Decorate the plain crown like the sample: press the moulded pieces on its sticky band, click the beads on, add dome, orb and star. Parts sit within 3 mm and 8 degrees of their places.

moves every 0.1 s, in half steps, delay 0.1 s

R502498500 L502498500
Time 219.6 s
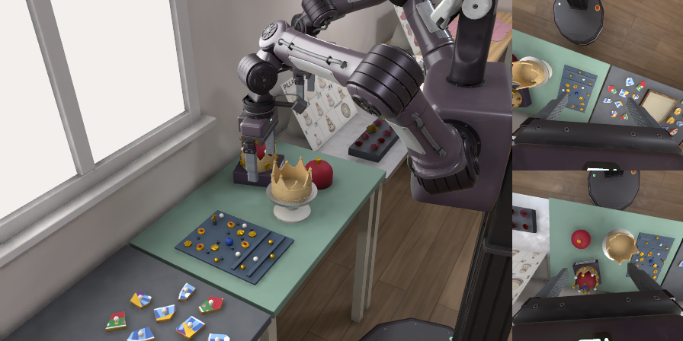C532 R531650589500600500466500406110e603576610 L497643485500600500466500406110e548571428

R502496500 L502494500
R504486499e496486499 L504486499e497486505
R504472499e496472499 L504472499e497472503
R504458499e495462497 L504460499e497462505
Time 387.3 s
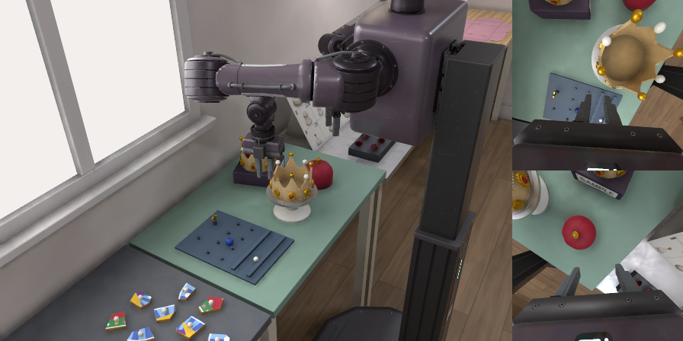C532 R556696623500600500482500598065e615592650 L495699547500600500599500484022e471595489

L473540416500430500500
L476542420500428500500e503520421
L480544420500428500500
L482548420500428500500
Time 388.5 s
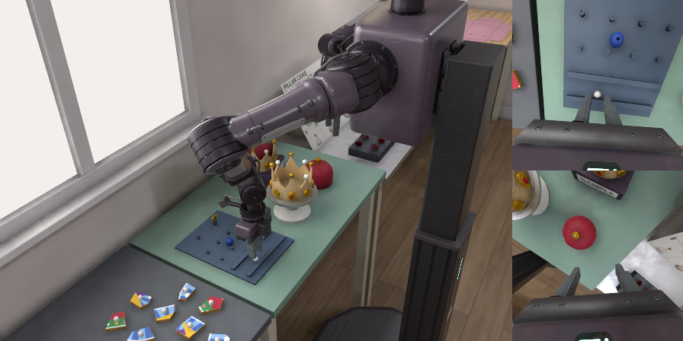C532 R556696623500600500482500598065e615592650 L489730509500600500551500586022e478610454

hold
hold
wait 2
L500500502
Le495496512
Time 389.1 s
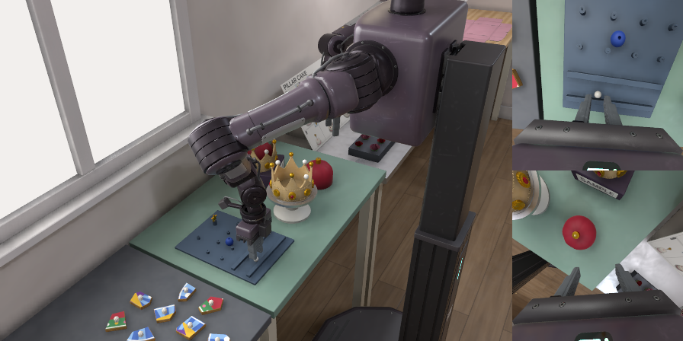C532 R556696623500600500482500598065e615592650 L489730509500600500551500586022e478611454

hold
L502498500
hold
L501502498
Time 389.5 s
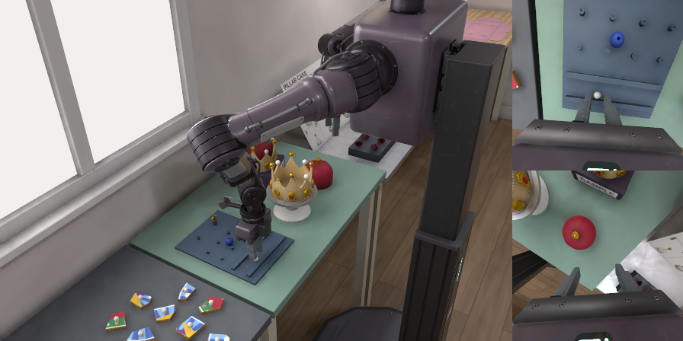C532 R556696623500600500482500598065e615592650 L489730509500600500551500586022e477610455

L501516498
L501528498
L500526498
L502516500
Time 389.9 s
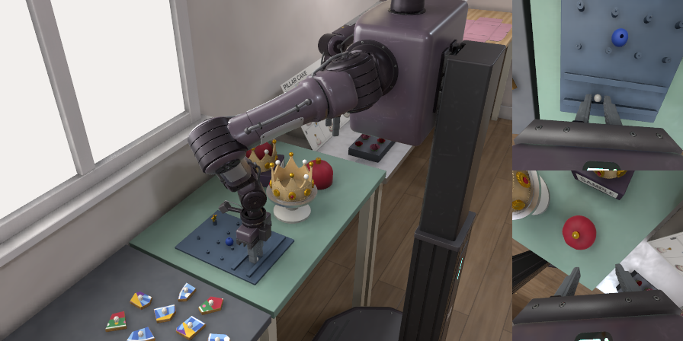C532 R556696623500600500482500598065e615592650 L489734509500600500551500586023e477612456

L502516500500498502497
hold
hold
hold
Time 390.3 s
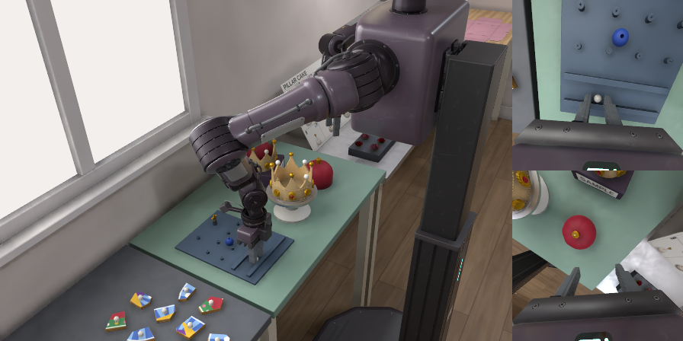C532 R556696623500600500482500598065e615592650 L489734509499600498551502586021e477612457

L502516500504500499497
hold
L502516501504500499497
hold
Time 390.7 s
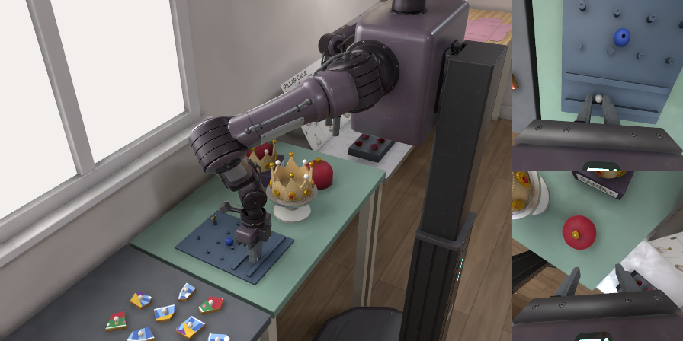C532 R556696623500600500482500598065e615592650 L489734508499600498551502586017e477612457

L505516503506500499497
hold
L505516505504500499497
hold
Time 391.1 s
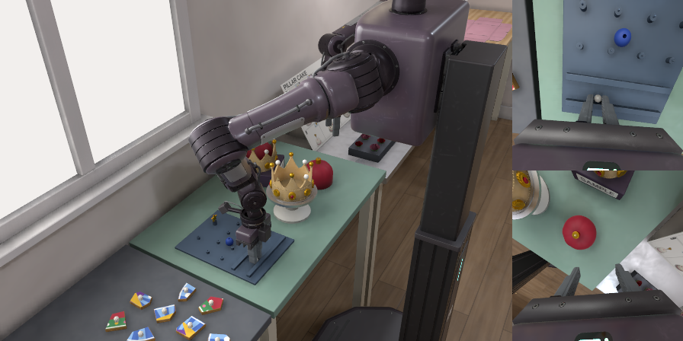C532 R556696623500600500482500598065e615592650 L489734509499600498551502586014e477612457

L505516503504498499497
hold
hold
L505516503504500499497
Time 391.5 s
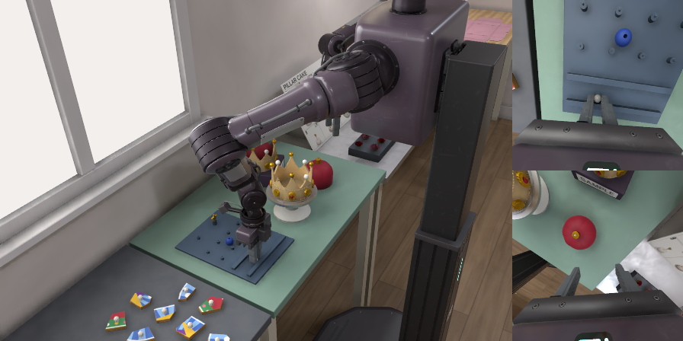C532 R556696623500600500482500598065e615592650 L489734508499600498551502586013e477612457

hold
hold
hold
hold
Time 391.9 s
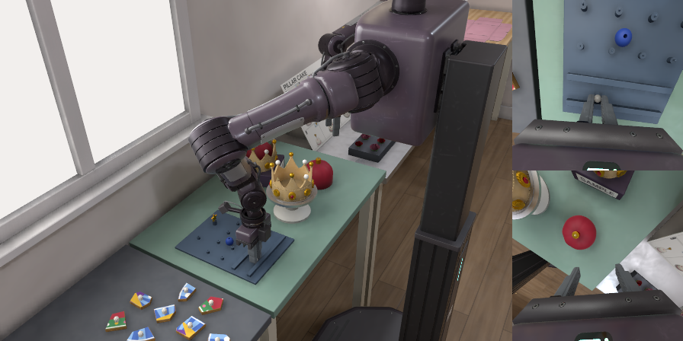C532 R556696623500600500482500598065e615592650 L489734508499600498551502586013e477612457

L505506505
L505498505506500499511
L502498501
hold
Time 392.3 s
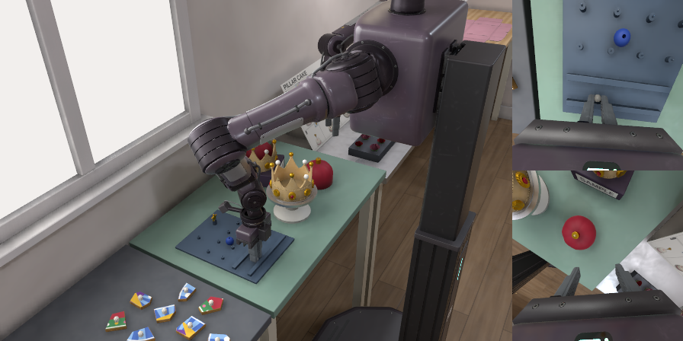C532 R556696623500600500482500598065e615592650 L489734509500600500551500586011e477612456

hold
hold
hold
L502494500
L502476500
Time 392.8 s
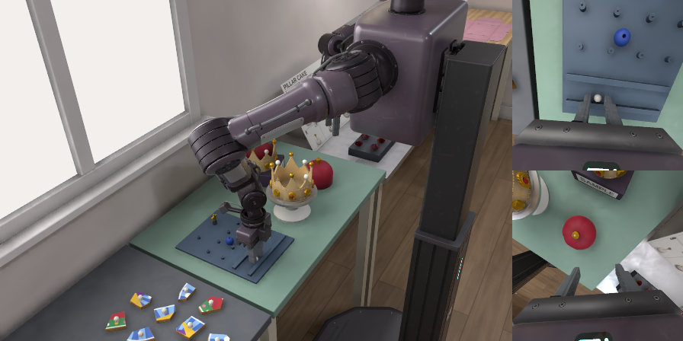C532 R556696623500600500482500598065e615592650 L489734509500600500551500586024e478612456

L502462500
L501472498
hold
hold
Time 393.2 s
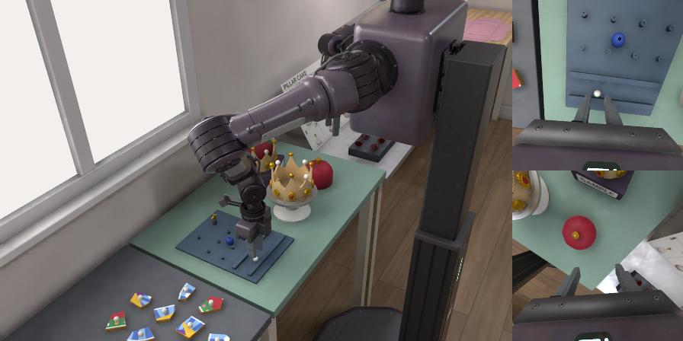C532 R556696623500600500482500598065e615592650 L489728509500600500551500586024e478609453

hold
hold
hold
hold
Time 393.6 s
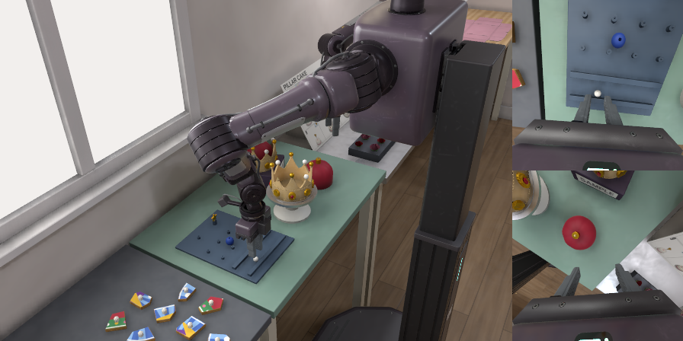C532 R556696623500600500482500598065e615592650 L489728509500600500551500586024e478609453

hold
L502496500
hold
L502506500
L501518498
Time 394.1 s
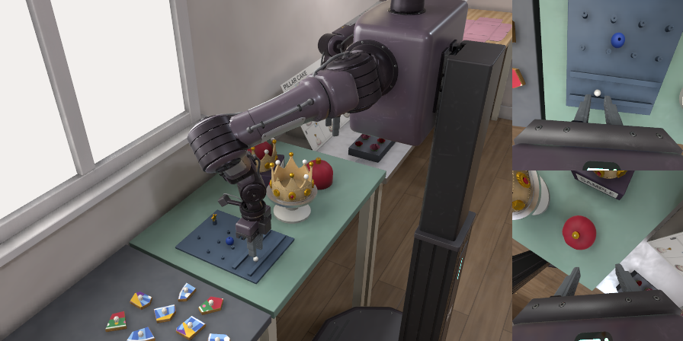C532 R556696623500600500482500598065e615592650 L489729509500600500551500586024e478609453

L501514498
hold
hold
L500516500
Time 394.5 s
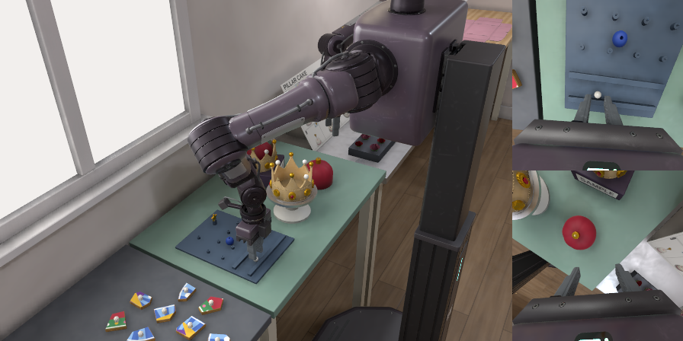C532 R556696623500600500482500598065e615592650 L489731509500600500551500586024e478610454

L500530500
L502528500
L500516500
L500516498500500500497
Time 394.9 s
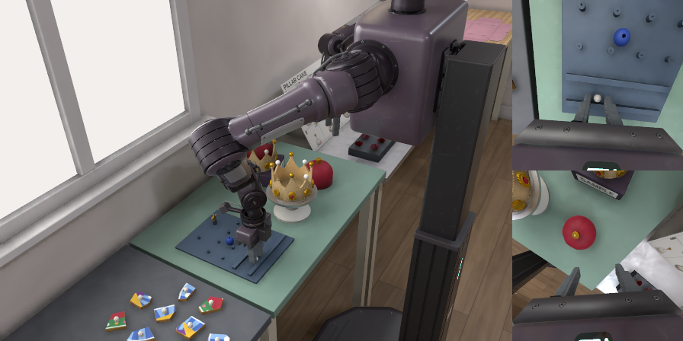C532 R557696623500600500482500598065e615592650 L489734509500600500551500586025e477612456

hold
hold
L500516500504500501497
L502516500504500501497
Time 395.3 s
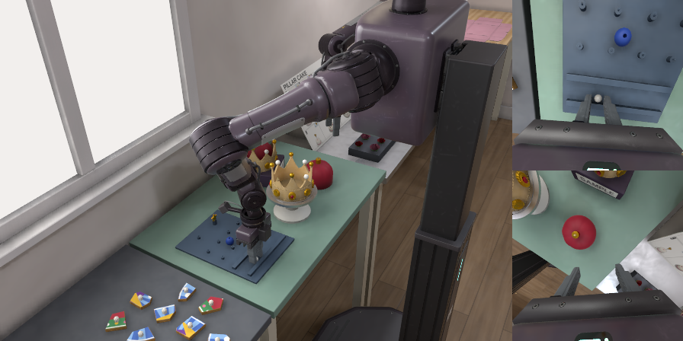C532 R556696623500600500482500598065e615592650 L489734509499600499551502586020e477613457

L502516501
L502516501504500499497
hold
L503516503504498499497
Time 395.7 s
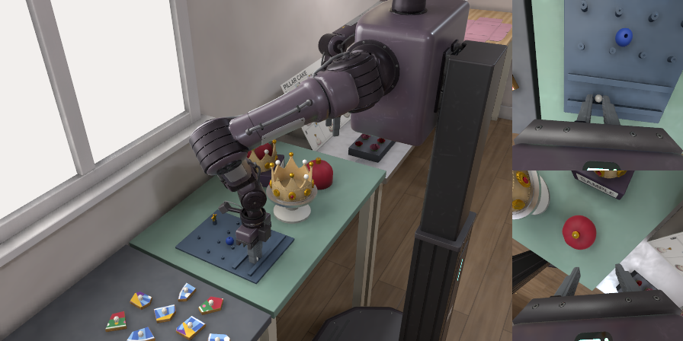C532 R556696623500600500482500598065e615592650 L489734509500600498551502586018e477612457

hold
L503516505504500499497
hold
L503516505504500501497
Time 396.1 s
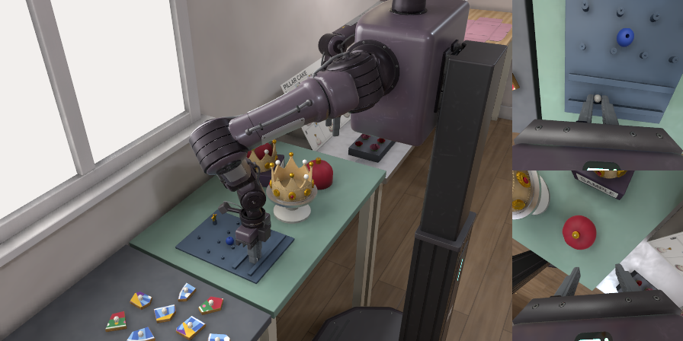C532 R556696623500600500482500598065e615592650 L489734508500600498551502586015e477613457

hold
L505516503506500499497
hold
hold
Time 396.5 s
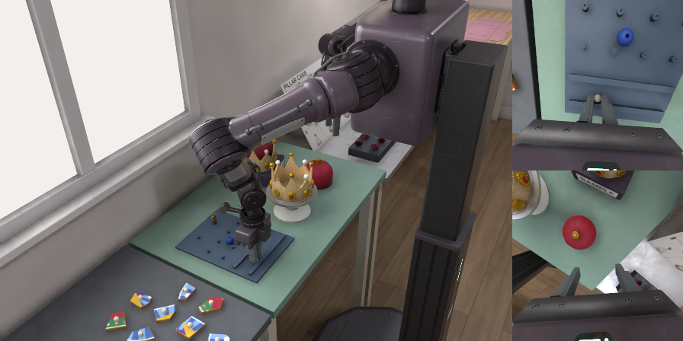C532 R556696623500600500482500598065e615592650 L489734509500600498551502586013e477612457

hold
L505516503504500499497
hold
L505514503
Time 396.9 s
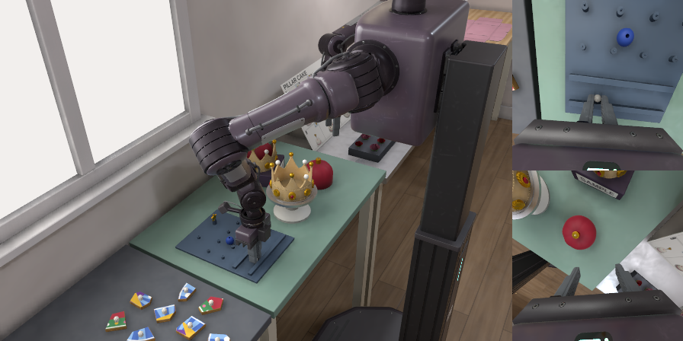C532 R556696623500600500482500598065e615592650 L489734509500600498552502586013e477612456

L505506503
L505500505504498499511
L505498503
L502500500502500501500
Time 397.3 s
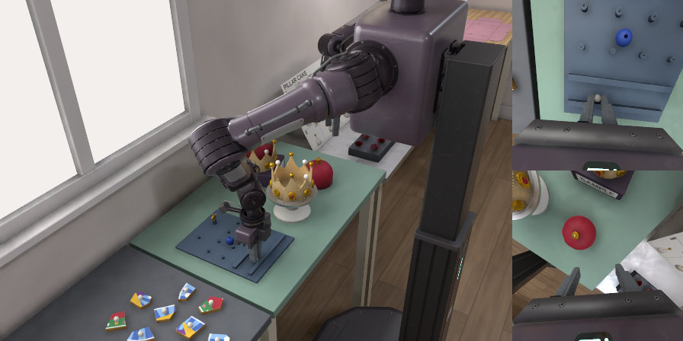C532 R556696623500600500482500598065e615592650 L489734509500600500551500586011e478612456

hold
hold
L502498500
L502492500
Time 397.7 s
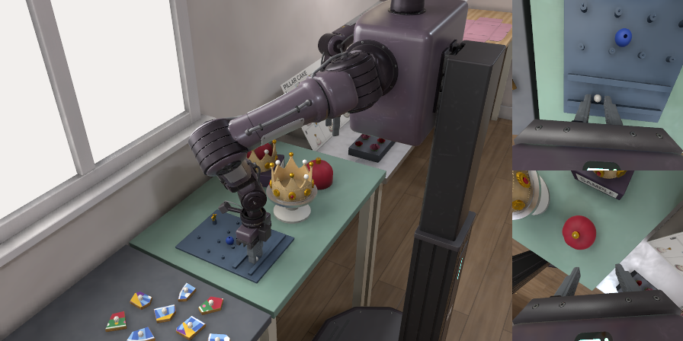C532 R556696623500600500482500598065e615592650 L489734509500600500551500586024e478612456

L502474500e497484497
L502462500
L501474498
hold
